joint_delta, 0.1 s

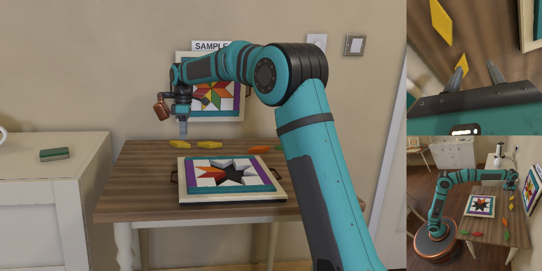R joints -2 26 76 0 79 -61, 907 26 67, -1 0 -100, -89 46 1, 54. Base. Camera -121 414 424, 86 -39 -31, -41 -91 1

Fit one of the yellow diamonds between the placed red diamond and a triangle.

R503546443502505512500 B500500500
